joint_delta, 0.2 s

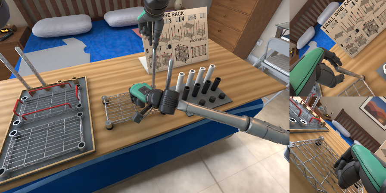R joints 65 28 -82 100 -159 35 -134, 524 99 233, 28 28 -92, 64 66 40, 0, tips 21 44 80, 17 51 125, 6 44 74, -10 40 66, -22 38 60. L joints 124 12 -113 72 84 -72 76, 637 25 442, -1 0 -100, -96 -27 1, 22, tips 15 -29 124, 24 -65 126, 7 -65 125, -9 -40 63, -21 -39 58. Torso joints 230. Base. Head 6 39. Camera 143 8 680, 68 8 -73, 10 -100 -1

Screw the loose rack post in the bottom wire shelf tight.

R495493490480503497496500t500500500i500500499m500500500r500500500l500500500 L491418480403522398633493t500497499i500503499m500502500r499499502l500500501 B500500500
